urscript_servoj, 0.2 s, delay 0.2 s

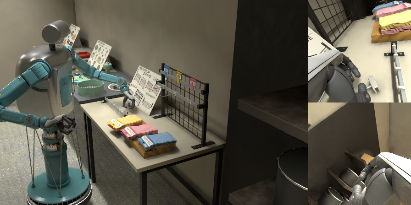R joints -49 40 50 117 23 7 38, 378 -565 263, 81 -14 -57, 56 -10 82, 6, tips 18 32 107, 18 62 108, 6 43 74. L joints 26 48 -31 87 79 -48 -7, 489 265 32, -15 -38 -91, -93 36 1, 8, tips 17 -30 106, 18 -63 108, 6 -43 74. Torso joints 293. Base. Camera 940 -2000 1005, -10 92 -37, 99 11 0
servoj([-0.8567, 0.6950, 0.8743, 2.0336, 0.3939, 0.1164, 0.6593]) # right
rq_move(240) # right
set_thumb([0.018, 0.032, 0.107]) # right
set_index([0.018, 0.062, 0.108]) # right
set_middle([0.006, 0.043, 0.074]) # right
servoj([0.4547, 0.8359, -0.5412, 1.5242, 1.3813, -0.8409, -0.1285]) # left
rq_move(234) # left
set_thumb([0.017, -0.030, 0.106]) # left
set_index([0.018, -0.063, 0.108]) # left
set_middle([0.006, -0.043, 0.074]) # left
set_torso([0.293])
set_base([0.000, 0.000, 0.0000])

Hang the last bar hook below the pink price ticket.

set_thumb([0.018, 0.031, 0.107]) # right
set_index([0.018, 0.061, 0.107]) # right
servoj([0.4529, 0.8386, -0.5386, 1.5218, 1.3868, -0.8413, -0.1346]) # left
set_thumb([0.018, -0.031, 0.106]) # left
set_index([0.018, -0.064, 0.108]) # left
set_middle([0.006, -0.043, 0.075]) # left
set_base([0.000, 0.000, 0.0003])
